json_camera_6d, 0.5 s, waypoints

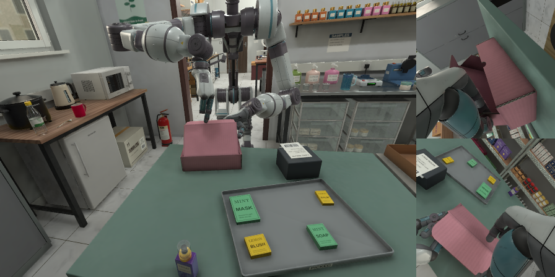R -13 -110 837, -7 76 65, 11 65 -75, 48, tips 21 11 154, 21 105 155, 9 54 93. L 117 -13 847, 5 57 -82, 100 -1 5, 0, tips 22 -46 151, 25 -64 154, 9 -56 79. Base. Camera 479, -7 -89 -45
{"right": {"position": [-0.013, -0.110, 0.837], "rotation": [0.992, -0.015, 0.129, 0.107, 0.653, -0.750], "gripper": 0.048, "thumb": [0.021, 0.011, 0.154], "index": [0.021, 0.105, 0.155], "middle": [0.009, 0.054, 0.093]}, "left": {"position": [0.117, -0.013, 0.847], "rotation": [-0.018, 0.822, 0.569, 0.999, -0.014, 0.051], "gripper": 0.000, "thumb": [0.022, -0.046, 0.151], "index": [0.025, -0.064, 0.154], "middle": [0.009, -0.056, 0.079]}, "base": [0.000, 0.000, 0.000]}

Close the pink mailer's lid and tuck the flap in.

{"right": {"position": [0.006, -0.065, 0.819], "rotation": [0.998, -0.040, -0.050, -0.002, 0.760, -0.650], "gripper": 0.048, "thumb": [0.021, 0.011, 0.154], "index": [0.021, 0.105, 0.155], "middle": [0.009, 0.054, 0.093]}, "left": {"position": [0.116, -0.012, 0.847], "rotation": [-0.017, 0.822, 0.570, 0.999, -0.014, 0.051], "gripper": 0.000, "thumb": [0.021, -0.058, 0.147], "index": [0.027, -0.051, 0.148], "middle": [0.009, -0.055, 0.079]}, "base": [0.000, 0.000, 0.000]}
